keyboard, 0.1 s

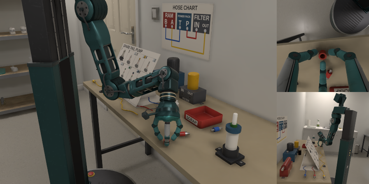R 99 506 811, 0 100 0, 11 0 99, 37, tips 0 -26 152, 23 13 152, -24 14 152. Base. Camera 527, -1 36 93, 100 2 0

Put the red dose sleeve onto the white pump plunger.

> x7 thumb 0 1 0 index -1 -1 0 middle 2 -1 0
